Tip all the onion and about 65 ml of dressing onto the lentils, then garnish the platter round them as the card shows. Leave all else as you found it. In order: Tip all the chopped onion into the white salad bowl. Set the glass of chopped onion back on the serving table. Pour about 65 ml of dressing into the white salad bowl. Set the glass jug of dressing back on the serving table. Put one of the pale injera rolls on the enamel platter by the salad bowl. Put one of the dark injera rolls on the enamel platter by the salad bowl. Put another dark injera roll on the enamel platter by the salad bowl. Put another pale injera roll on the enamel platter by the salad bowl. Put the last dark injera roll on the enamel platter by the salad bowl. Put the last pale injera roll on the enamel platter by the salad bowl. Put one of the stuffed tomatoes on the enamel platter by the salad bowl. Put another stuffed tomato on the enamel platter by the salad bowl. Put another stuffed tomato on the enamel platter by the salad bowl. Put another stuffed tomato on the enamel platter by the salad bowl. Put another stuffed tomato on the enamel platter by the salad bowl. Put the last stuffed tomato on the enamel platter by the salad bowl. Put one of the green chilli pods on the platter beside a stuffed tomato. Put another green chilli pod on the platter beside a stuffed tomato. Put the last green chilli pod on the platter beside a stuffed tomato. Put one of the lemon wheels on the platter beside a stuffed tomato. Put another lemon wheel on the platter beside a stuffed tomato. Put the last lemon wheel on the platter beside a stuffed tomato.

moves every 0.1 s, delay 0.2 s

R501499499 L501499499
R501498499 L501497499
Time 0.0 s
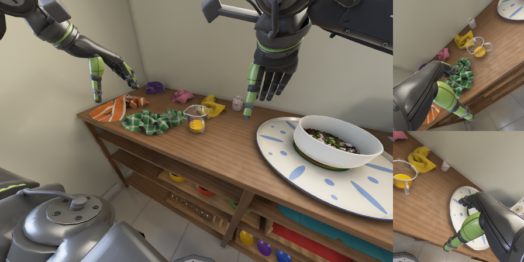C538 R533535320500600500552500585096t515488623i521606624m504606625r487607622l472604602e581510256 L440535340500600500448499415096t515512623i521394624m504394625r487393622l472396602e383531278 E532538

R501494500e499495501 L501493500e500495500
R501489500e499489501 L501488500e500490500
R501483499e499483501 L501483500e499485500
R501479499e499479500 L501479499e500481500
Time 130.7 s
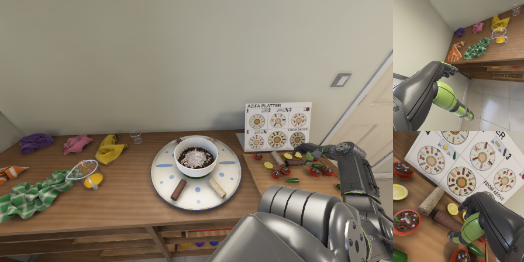C537 R637636365499599513490487599035t515512624i515582625m506543574r490540566l479539560e603599273 L370536205500600499565499424096t515512623i521394624m504394625r487393622l472396602e409532131 E460537

R499513499500502500500t501505500i501495500m500500499r500500499l500500499
R499515500t500499500i500499500m500500501r500500501l500500501
R499514500t500504500i500495500
R499508501t499500500i500501500
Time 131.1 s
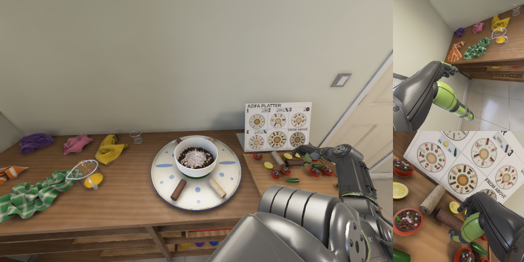C537 R636640365499599513493487599029t515516624i515577625m506543573r490540565l479539559e601601273 L370536205500600499565499424096t515512623i521394624m504394625r487393622l472396602e409532131 E460537

Ri500501500
R499499500t500499500
hold
Rt501505500i500495500
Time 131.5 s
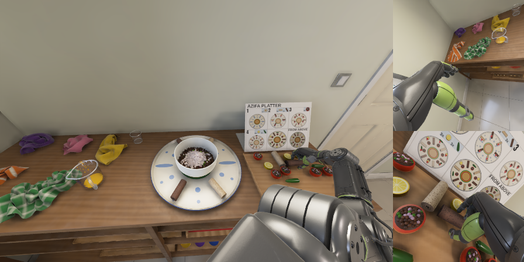C537 R636644365499599513493487599028t515517624i515577625m506543574r490540566l478539559e601602273 L370536205500600499565499424096t515512623i521394624m504394625r487393622l472396602e409532131 E460537

R500500500t500505500
R500501500t500505500i500495500
Rt500504500i500495500
Rt500503500i500495500
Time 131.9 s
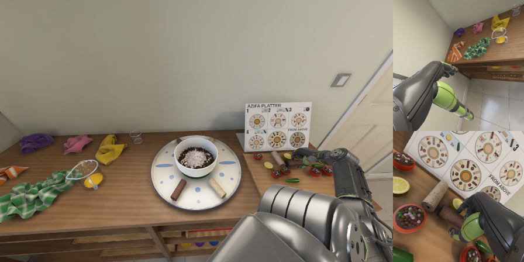C537 R637644365499599513493487599022t515521624i515573625m506543574r490540566l478539559e601602273 L370536205500600499565499424096t515512623i521394624m504394625r487393622l472396602e409532131 E460537

Rt500503500i500495500
Rt500501500i500499500
Rt500504499i500496499m500500499r500500499l501500499
R499498501m500500497r500500497l501500497
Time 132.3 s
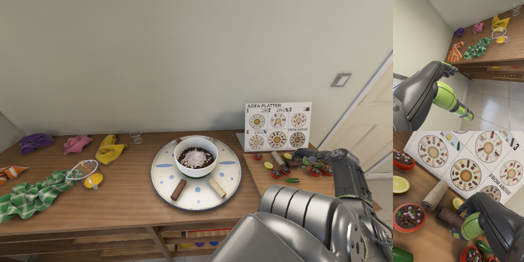C537 R637644365499599513493487599019t515522624i515569626m506543574r490540566l478539559e601602273 L370536205500600499565499424096t515512623i521394624m504394625r487393622l472396602e409532131 E460537

R499490501t500505499i500495499
R497480501m500500497r500500497e506492495
R488470501m500500497r500501498l500501498
R477465501
R464470502
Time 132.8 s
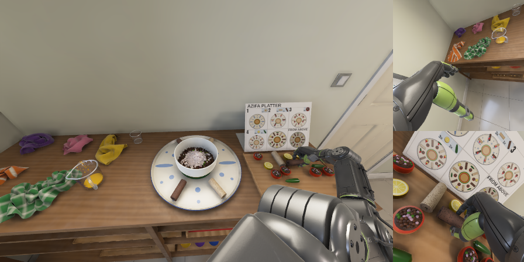C537 R636639365499599513493487599017t515523624i515568625m507543570r490540562l479539557e602600271 L370536205500600499565499424096t515512623i521394624m504394625r487393622l472396602e409532131 E460537

R455478503
R450485503
R448489503
R448492503500501501500
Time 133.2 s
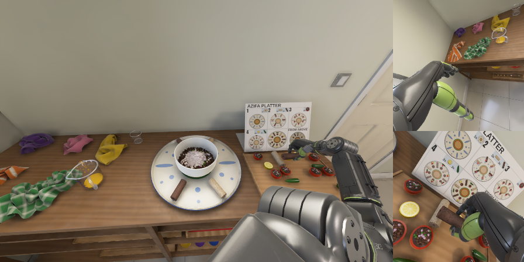C537 R620627366500599513493487599017t515524624i515568625m507543569r491541561l479540555e602600266 L370536205500600499565499424096t515512623i521394624m504394625r487393622l472396602e409532131 E460537

R448493503
R448496503
R448498504
R448500504
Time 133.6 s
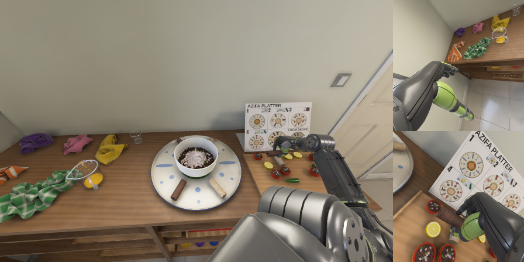C537 R595624367499599513494487599016t515524624i515568625m507543569r491541561l479540555e600604266 L370536205500600499565499424096t515512623i521394624m504394625r487393622l472396602e410532131 E460537

R447501504500500500500
R448504503
R448507503
R449510503
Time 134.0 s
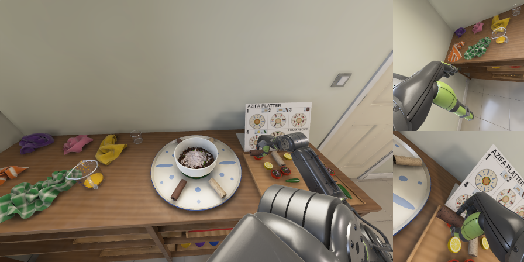C537 R576624368500599514494486599016t515524624i515568625m507543569r491541561l479540555e597607270 L370536205500600499565499424096t515512623i521394624m504394625r487393622l472396602e410532131 E460537

R451513503
R453517503
R457520503
R469524502
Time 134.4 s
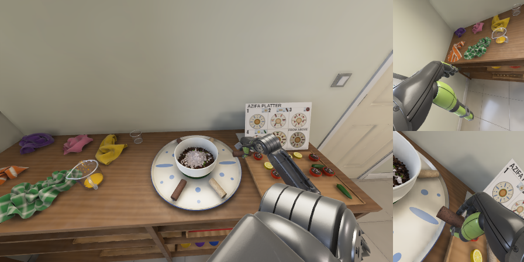C537 R554630369499599514494486599016t515524624i515568625m507543569r491541561l479540555e592612278 L370536205500600499565499424096t515512623i521394624m504394625r487393622l472396602e410532131 E460537

R482526501
R493524500
R499519500
R501511500500501500500
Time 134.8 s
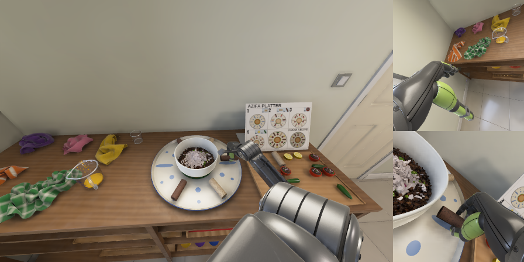C537 R543641370499599513494487599016t515524624i515568625m507543569r491541561l479540555e586616278 L370536205500600499565499424096t515512623i521394624m504394625r487393622l472396602e410532131 E460537

hold
hold
hold
hold
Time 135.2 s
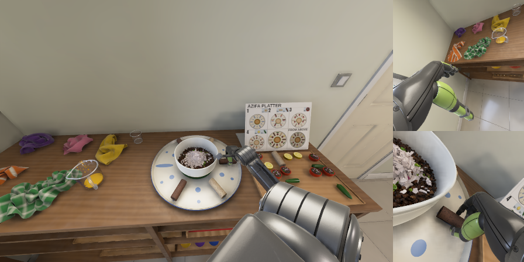C537 R543644370500599513495487599016t515524624i515568625m507543569r491541561l479540555e585617277 L370536205500600499565499424096t515512623i521394624m504394625r487393622l472396602e410532131 E460537

hold
R501500501
hold
hold
hold
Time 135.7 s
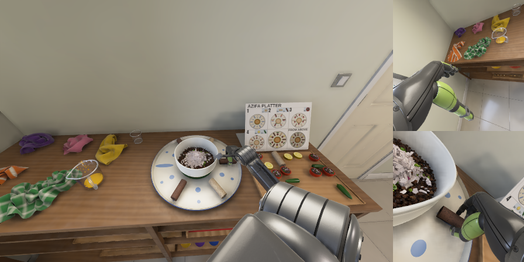C537 R543644370500599513495487599016t515524624i515568625m507543569r491541561l479540555e585617277 L370536205500600499565499424096t515512623i521394624m504394625r487393622l472396602e410532131 E460537

Rt500502500i500498500
Rt500499500i500499500
Rt500498500i500502500
Rt500496500i500504500
Rt500489500i500512500m500500502r500500501l500500501
Rt500488500i500513500r500500502l500500502
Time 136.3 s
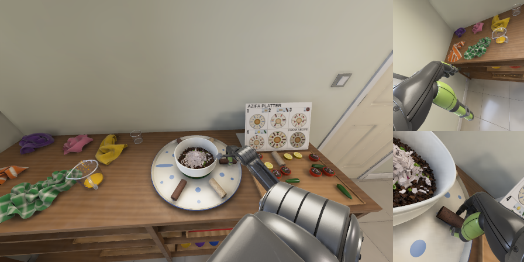C537 R543644370500599513495487599019t515522624i515569625m507543569r491541561l479540555e585617277 L370536205500600499565499424096t515512623i521394624m504394625r487393622l472396602e410532131 E460537

Rt500492500m500500504r500499503l500499503
Rm500500504r499500502
Rt500499500r499500502
Rr500500502l500500501
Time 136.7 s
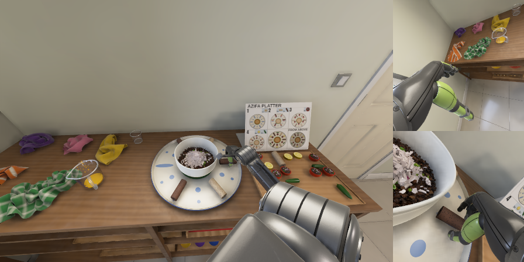C537 R543644370500599513495486599036t515512624i515582625m507543572r491540564l479540558e585617277 L370536205500600499565499424096t515512623i521394624m504394625r487393622l472396602e410532131 E460537

R500494500l500500501
R500484500r500500501e506494506
R506477501500503500500
R517475501499510500500
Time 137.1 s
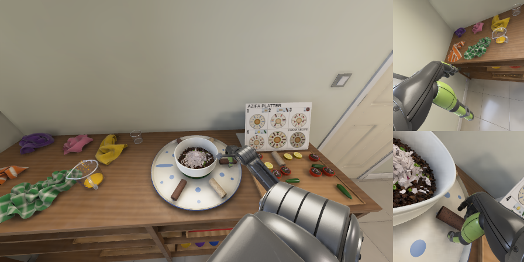C537 R543642370499599514495486599037t515511624i515582625m507543574r490540566l478539559e586616278 L370536205500600499565499424096t515512623i521394624m504394625r487393622l472396602e410532131 E460537

R525480502498515501500
R529490502498518500500
R530498503499519500500
R531500503499519500500
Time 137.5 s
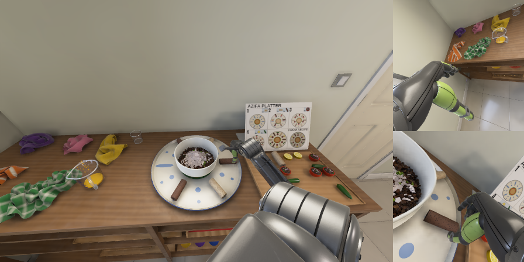C537 R553633370501599512514488598037t515511624i515582625m507543574r490540566l478539559e587616280 L370536205500600499565499424096t515512623i521394624m504394625r487393622l472396602e410532131 E460537

R531499503498519500500
R531499502498519501500
R531499502498519501500
R531499502499519500500
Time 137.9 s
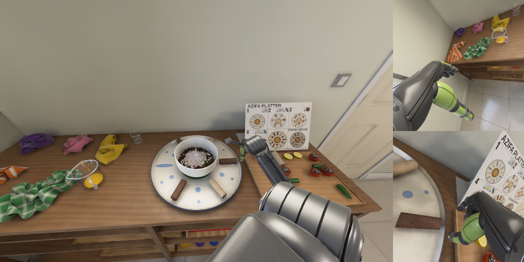C537 R564633371503600509538490592037t515511624i515582625m507543574r490540566l478539559e585617281 L370536205500600499565499424096t515512623i521394624m504394625r487393622l472396602e410532131 E460537

R531499503499519500500e499498507
R531499503499519501500e500497509
R531499503499519501500
R531499502499519500500
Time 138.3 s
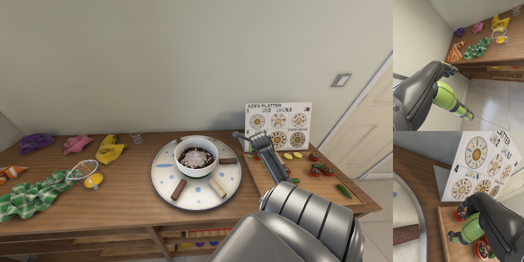C537 R578633372503600506563493578037t515511624i515582625m507543574r490540566l478539559e584617283 L370536205500600499565499424096t515512623i521394624m504394625r487393622l472396602e410532131 E460537

R531499502498519500500
R531499502498519501500
R531499503499519501500
R531498503500519501500
